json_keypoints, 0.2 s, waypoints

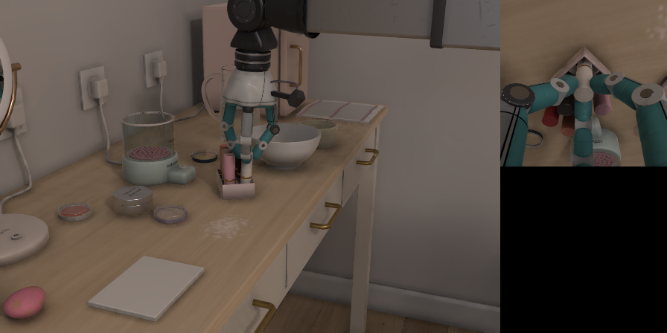R 691 465 81, 6 4 -100, -3 100 4, 14, tips 0 -15 146, 13 8 146, -13 7 146. Camera -228 852 398, 87 -37 -32, -39 -92 0
{"arm": {"points": [684.5, 460.3, 200.6, 691.8, 447.8, 80.2, 690.8, 481.8, 81.5], "thumb": [0.0, -14.5, 146.5], "index": [13.4, 7.7, 146.0], "middle": [-13.3, 7.2, 146.3]}}

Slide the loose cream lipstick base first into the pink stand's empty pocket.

{"arm": {"points": [684.5, 459.7, 196.8, 691.7, 454.2, 76.7, 691.1, 474.4, 77.4], "thumb": [0.0, -4.5, 141.5], "index": [3.8, 0.3, 140.1], "middle": [-4.6, 0.9, 141.4]}}
